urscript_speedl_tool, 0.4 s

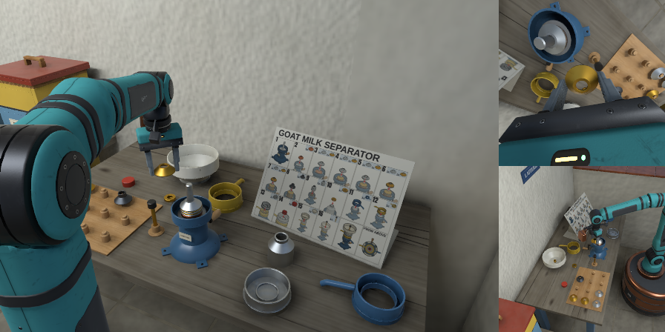R -235 498 850, 0 100 0, -93 0 -36, 57. Camera 724, 0 50 87, 100 0 0

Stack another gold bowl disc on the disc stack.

speedl(in_tool([0.128, -0.087, 0.016, 0.00, 0.00, 0.00]), a=5)
rq_move(146)
